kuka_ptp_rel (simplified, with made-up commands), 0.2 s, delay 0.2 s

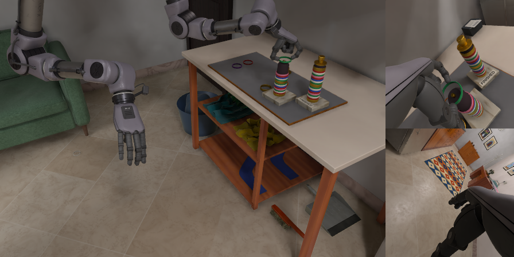R joints -28 12 126 158 72 -147, 300 -289 766, -8 -23 -97, 89 -46 4, 96, tips 15 -12 123, 26 105 124, 5 106 125, -16 106 122, -40 102 103. L joints 12 2 92 -26 -79 48, 523 356 841, 0 0 -100, -66 -75 0, 27, tips 15 -17 109, 24 -76 110, 5 -44 67, -12 -41 60, -27 -39 54. Torso joints 468. Base. Camera 855 -779 1363, -45 66 -59, 84 54 -4

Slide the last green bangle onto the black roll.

R: PTP_REL {A1 -0.18, A2 -0.02, A3 0.08, A4 -0.04, A5 -0.05, A6 0.03}
L: PTP_REL {A1 -0.17, A2 0.02, A3 0.17, A4 0.02, A5 -0.04, A6 -0.02}
L: GRIP(12.9)
